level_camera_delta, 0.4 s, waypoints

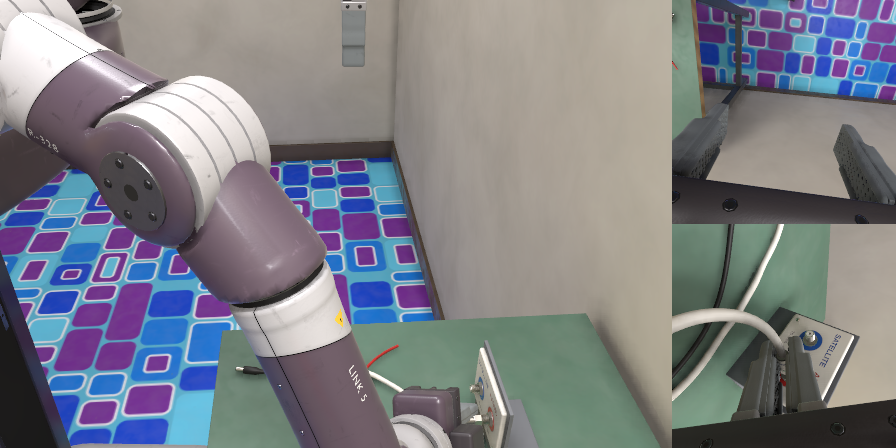R 124 550 457, 47 53 71, -4 -79 62, 11. L 20 292 882, 0 100 0, 2 0 100, 94. Base. Camera 1410, -1 55 83, 100 1 0

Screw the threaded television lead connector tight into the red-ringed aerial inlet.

R502500501451500497515 L498499500500500500500 B500500500
